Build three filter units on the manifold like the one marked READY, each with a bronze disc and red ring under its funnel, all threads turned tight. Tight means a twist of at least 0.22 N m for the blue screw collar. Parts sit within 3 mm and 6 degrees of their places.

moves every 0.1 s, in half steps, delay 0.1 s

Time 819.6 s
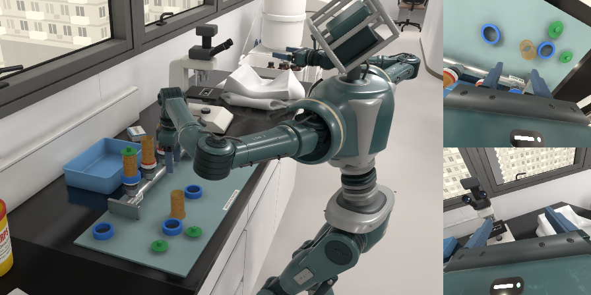C527 R568616712419500558558500581110e685616661 L471666532500600500479500402058e504619463

L506548476
L502534487
L500520496
L501510498
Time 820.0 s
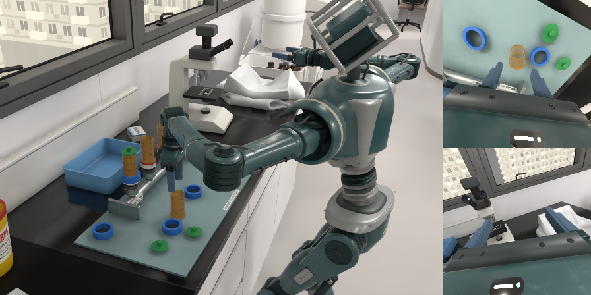C527 R568616713419500558558500581110e685616661 L472676527500600500478500402058e507621460

hold
hold
hold
L504510502
L508524502
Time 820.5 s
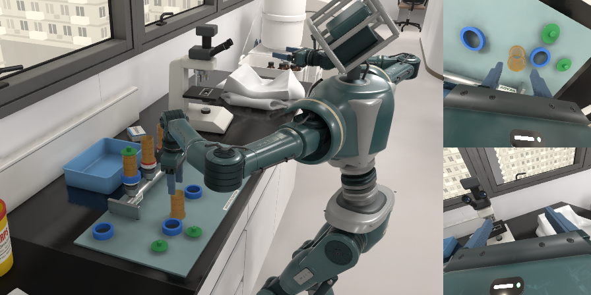C527 R568616713419500558558500581110e685616661 L472676527500600500478500402058e507621460

L508544502
L504556500
L502548501
L500530500
